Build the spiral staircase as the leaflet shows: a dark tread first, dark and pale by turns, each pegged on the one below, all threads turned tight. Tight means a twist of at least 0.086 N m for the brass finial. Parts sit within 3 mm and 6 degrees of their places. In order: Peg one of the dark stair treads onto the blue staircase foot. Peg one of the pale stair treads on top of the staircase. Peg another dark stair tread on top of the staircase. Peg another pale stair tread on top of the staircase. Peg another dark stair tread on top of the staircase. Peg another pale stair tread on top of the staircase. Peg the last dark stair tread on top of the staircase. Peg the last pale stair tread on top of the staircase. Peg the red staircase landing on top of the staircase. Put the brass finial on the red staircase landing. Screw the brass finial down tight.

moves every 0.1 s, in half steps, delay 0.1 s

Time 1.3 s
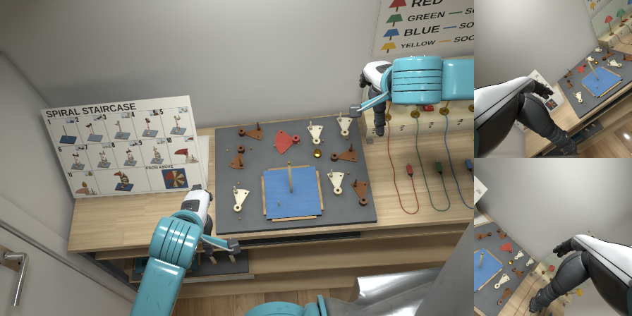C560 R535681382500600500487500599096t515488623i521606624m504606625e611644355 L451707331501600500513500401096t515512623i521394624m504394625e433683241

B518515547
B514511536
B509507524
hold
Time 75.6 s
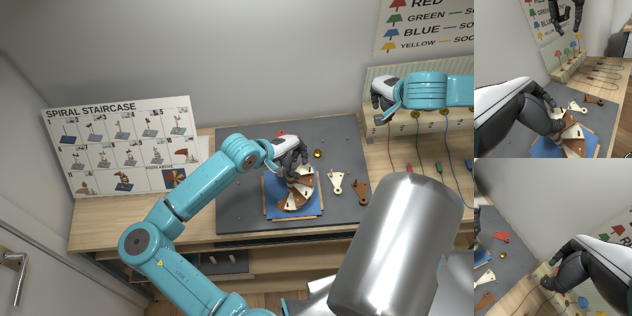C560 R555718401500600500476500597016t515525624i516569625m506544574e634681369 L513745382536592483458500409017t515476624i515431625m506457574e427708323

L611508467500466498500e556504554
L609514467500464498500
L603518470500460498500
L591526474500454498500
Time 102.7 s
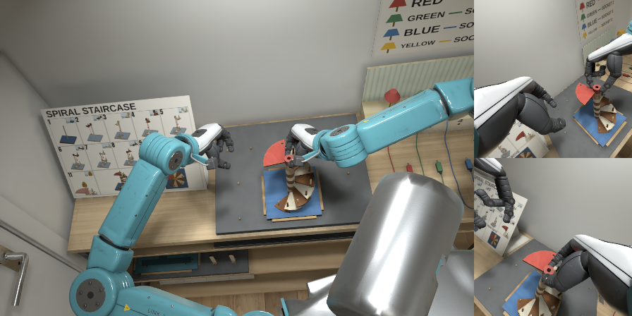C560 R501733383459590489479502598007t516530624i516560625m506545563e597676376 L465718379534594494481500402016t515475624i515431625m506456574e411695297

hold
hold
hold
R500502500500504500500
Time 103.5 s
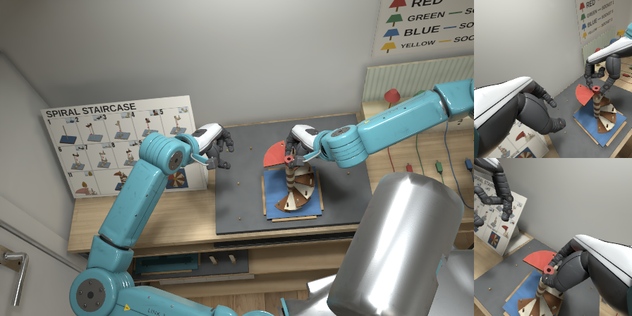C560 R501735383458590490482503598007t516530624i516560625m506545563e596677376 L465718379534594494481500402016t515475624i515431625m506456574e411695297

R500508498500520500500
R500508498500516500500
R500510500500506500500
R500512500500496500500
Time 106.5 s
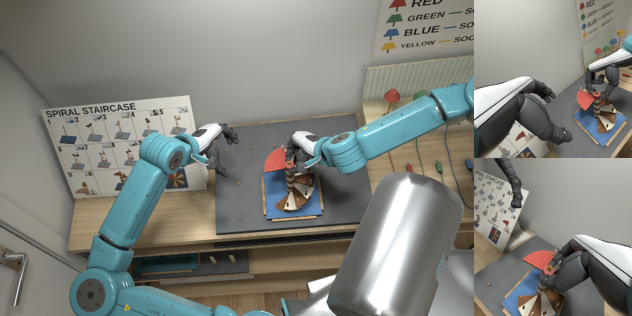C560 R501741383458590489479502598011t516528624i516563625m506545563e596680377 L465718379534594494481500402068t515495624i524411625m506413625e411695297

Rt500498500 Lt500487500i500512500m500512500
Ri499503500 Lt500489500i500512500m500512500
Rt500501500i499502500 Lt500491500i500511500m500510500
Lt500493500i500505500m500505500
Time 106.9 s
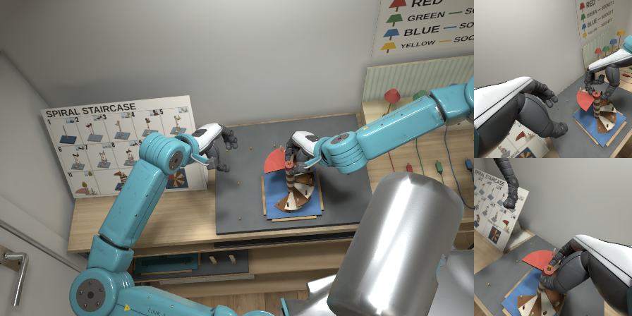C560 R501741383458590489479502598015t515526624i515566625m506545563e596680377 L465718379534594494481500402039t515481624i524426625m506427625e411695297

Ri500501500 Lt500498500i500504500m500503500
Lt500501500i500501500m500501500
Lt500497499i500504499m500503499
Ri500499500 Lt500498500i500501500m500501500
R500498500 Lt501495499i500503499m500502499
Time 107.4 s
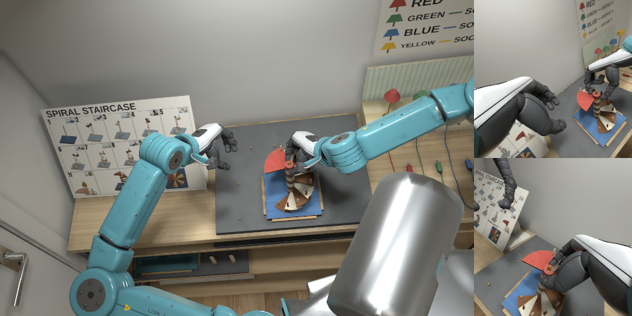C560 R501741383458590489479502598014t516526624i515567625m506545563e596680377 L465718379534594494481500402029t515476624i524432625m506432625e411695297

L506500504t500501501i500499501m500499501
R500498500i500501500m500500502 L523502513500496502500t500500501i500499500
R502492502t500499500i500502500m500501504 L545504526500490504500
R512476503502500500500m500499507 L568510539500484508500
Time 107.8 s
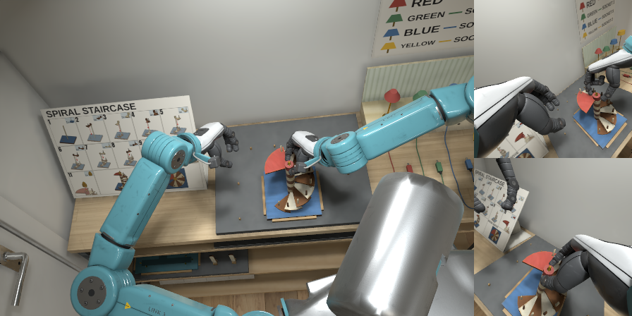C560 R501740383458590489479502598014t516526624i515566625m506545564e596680377 L468719381533594494483500401028t515475625i524432625m506432625e413695301

R528460507506500500500i500502500m500497506 L582516547502480510500
R553448514506500494500t500499500m500498505 L588524550502478510500t500500499
R573442521503500488500m500499504e567452481 L588534550500476510500e556492584
R585442526501498486500e575452477 L584544548501474512500e564494583
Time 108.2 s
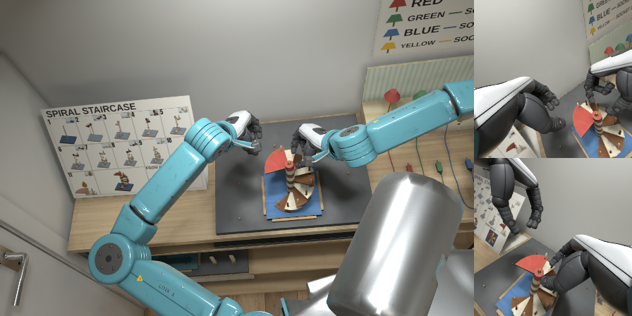C560 R509731385461592492479500598015t515525624i515569625m507543571e607672375 L485723391527596499498499400028t515474625i524431625m506432626e423694319

R591448528503498482500e577462473 L580552545501474514500e571502579
R591452530503498480500m500501502e573472471 L574562541501472514500e579512575
R591454532503498480500e569478469 L568570539499470512500e583518569
R593456532503498480500e567482467 L560578536499470512500e587524560
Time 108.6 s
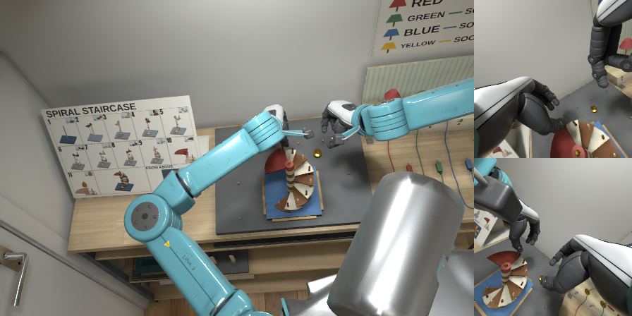C560 R529720392473596494478500598016t515525624i515569625m507543574e623666368 L502735401517599503518499402028t515475624i524431625m506432626e440695335

R593456532505498480500e565488467 L555582532497470514500
R593456532505498480500e557492468 L553584530497472514500
R591458530505500480500e551494468 L551586530497472512500
R587460530503500480500e545496470 L545586528497474512500
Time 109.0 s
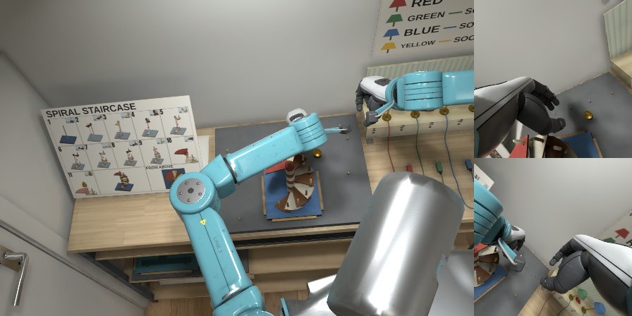C560 R547712398485599497477500597016t515525624i515569625m507544574e633664363 L512750407508600502537499407028t515475624i524431625m506432626e455700343

R579464527503498482500e537498474 L539582522496478510500
R563472519503498486500 L527568515496484506500
R543482514504500490500 L514548507498490504500e540534500
R518490507 L504526504e516524497
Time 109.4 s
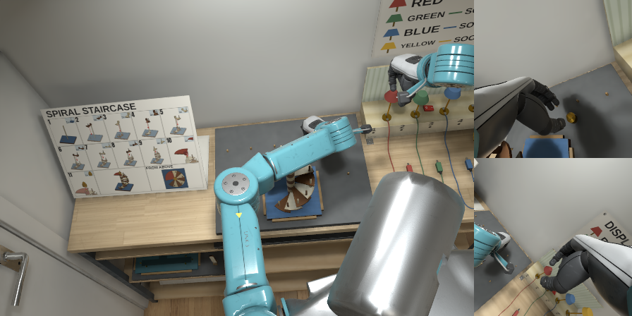C560 R565705403497600499476500597016t515525624i515569625m507544574e642664357 L520767412501600500551500414028t515475624i524431625m506432626e473708348

hold
hold
hold
L498514500e500516496
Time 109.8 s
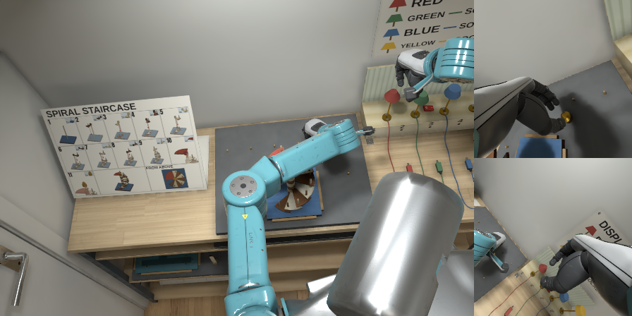C560 R567703404500600500476500597016t515525624i515569625m507544574e643664357 L521770412500600500553500415028t515475624i524431625m506432626e476711347

L498528500e502532494
L498536500e504532494
R500500500 L500538500
L500532500
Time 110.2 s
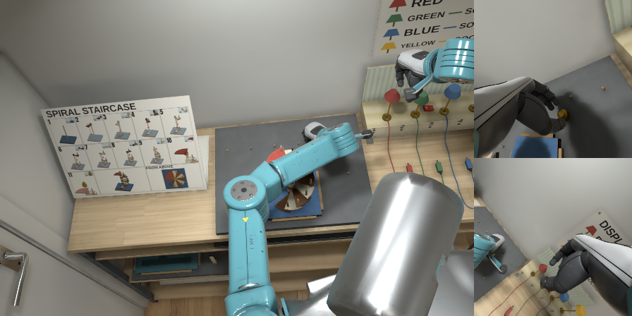C560 R567703404500600500476500597016t515525624i515569625m507544574e643664357 L521776412500600500553500415028t515475624i524431625m506432626e477717346

L500524500
L500514500
hold
hold
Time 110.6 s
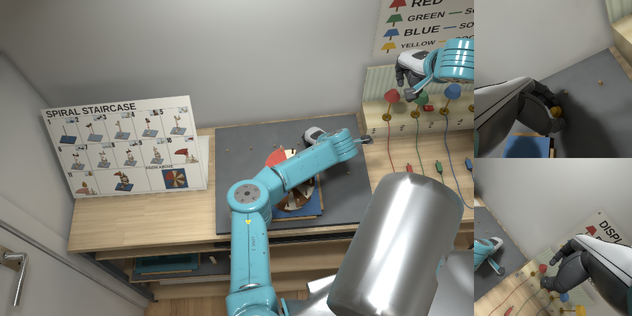C560 R567703404500600500476500597016t515525624i515569625m507544574e643664357 L521780413500600500553500415028t515475624i524431625m506432625e477719346

hold
Lt500500501
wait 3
Lt500496500i500503500m500505500
Lt500494500i500504501m500506500
hold
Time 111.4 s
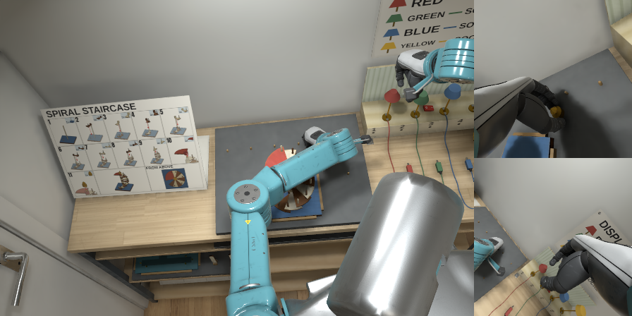C560 R567703404500600500476500597016t515525624i515569625m507544574e643664357 L521780412500600500553500415026t515474625i524433625m506434626e477719346

Lt500493499i500505500m500506499
Lt500492499i500507499m500501499
Li500507499
Lt501496499i500502500m500501500
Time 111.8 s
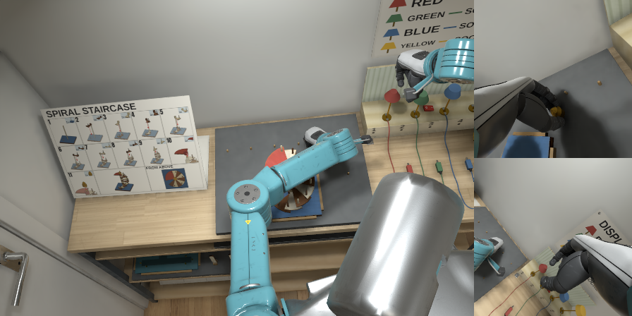C560 R567703404500600500476500597016t515525624i515569625m507544574e643664357 L521780412500600500553500415019t514472625i524438626m506439625e477719346

Lt501490497i499503499m500504499
Lt502484495i499506498m500507498
Lt502480494i498508497m500507497
L498496500t502482494
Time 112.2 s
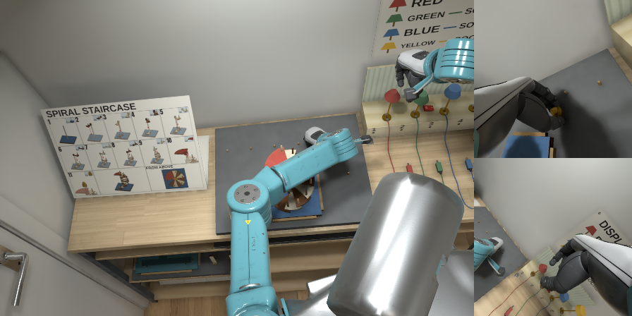C560 R567703404500600500476500597016t515525624i515569625m507544574e643664357 L521780412500600500553500415016t515470625i524439626m507440625e477719346

L498474500
L500444500500498500500t501486496m499505498
L496416492500492500500t501489497i499507498
L491402482500484500500t501487497i499508498e484450509
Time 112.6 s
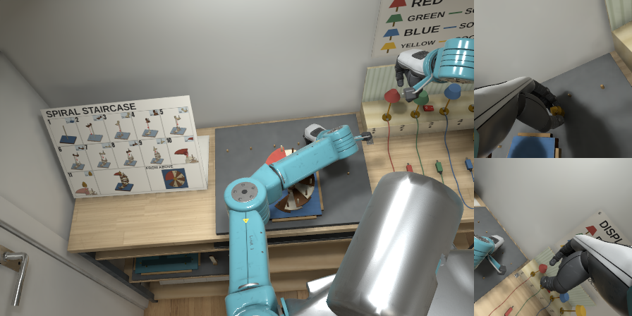C560 R567703404500600500476500597016t515525624i515569625m507544574e643664357 L521774412500600500553500415015t515469624i524438626m507440625e476716346

L483400473500474500500t501485496i499509497m500506498e484450507
L478404465500468500500t502483495m500507497e486456505
L474410457498464500500e486444505
L468416451498464500500e480426503
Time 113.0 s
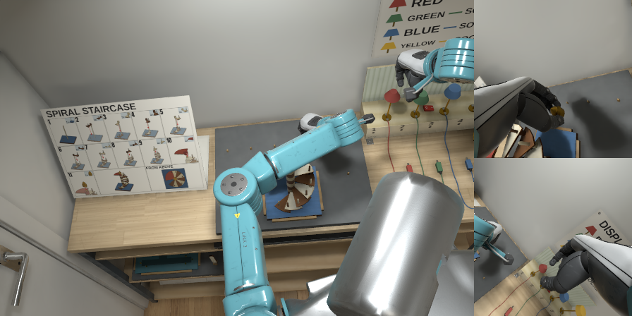C560 R567703404500600500476500597016t515525624i515569625m507544574e643664357 L517751406500600501569500428015t515469625i524438626m506440625e471703348

L460422442498466500500e466416495
L451428432498470502500e457414488
L445440426498476502500e449412478
L447458428498482500500e449420472
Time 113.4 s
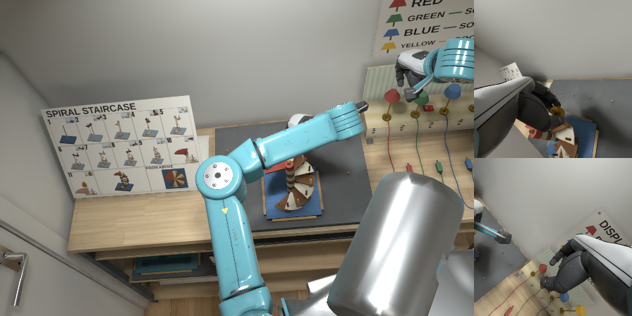C560 R567703404500600500476500597016t515525624i515569625m507544574e643664357 L508735393500600501584501445015t515469625i524438626m506440625e462686345

L458484446498486500500e461444476
L473502465e477472485
L487506485496496500500e490486492
Le498496498
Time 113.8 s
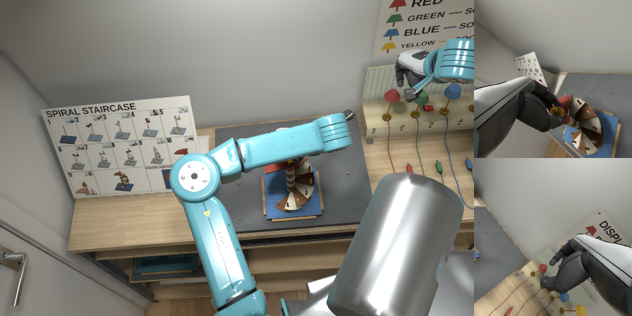C560 R567704404500600500476500597016t515525624i515569625m507544574e643664357 L500732382500600501588500452015t515469625i524438626m506440625e456678342

hold
hold
L500502500
L498504496504500502500e502490498
